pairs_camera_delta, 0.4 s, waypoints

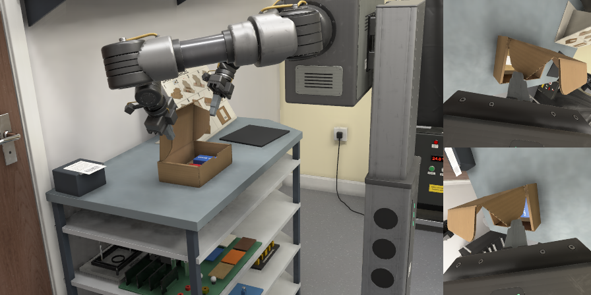R -31 -123 1794, -29 94 -18, 39 29 87, 0. L -156 -37 1562, 21 59 78, 34 -79 51, 0. Base. Camera 628, -5 -95 -32

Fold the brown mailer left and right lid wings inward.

R: position x=-15 y=-18 z=+41 rotation rx=-0.2 ry=-0.8 rz=-0.3 | L: position x=-45 y=+2 z=-15 rotation rx=-0.1 ry=-0.7 rz=+0.0 | base forward=+0 left=+0 turn_left=+0.0
